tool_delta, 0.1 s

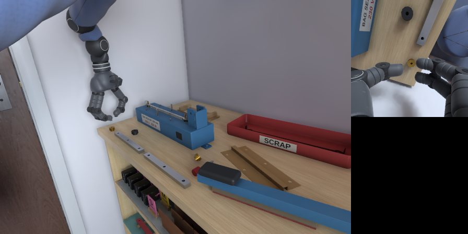R -271 285 827, 0 100 -1, -60 0 -80, 21, tips 0 -22 158, 15 21 160, -15 22 160. Camera 339, -3 35 94, 100 10 0

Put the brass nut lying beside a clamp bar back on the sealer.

R492504520501499499500t500500500i500500500m500499500
